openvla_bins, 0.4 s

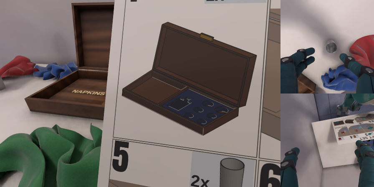R 436 -231 -142, 0 88 48, -95 -14 26, 126, tips 0 -75 146, 12 74 147, -12 74 147. L -468 -111 390, 0 88 47, -57 -39 72, 58, tips 0 38 145, 12 -36 146, -12 -37 147. Base. Head 17 29. Camera 205, 0 -88 -48

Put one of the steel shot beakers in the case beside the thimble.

128 128 128 128 128 128 255 128 128 128 128 128 128 128 128 128 123 144 138 128 128 128 118 128 128 128 128 128 128 128 128 128 128 128 128 128 128
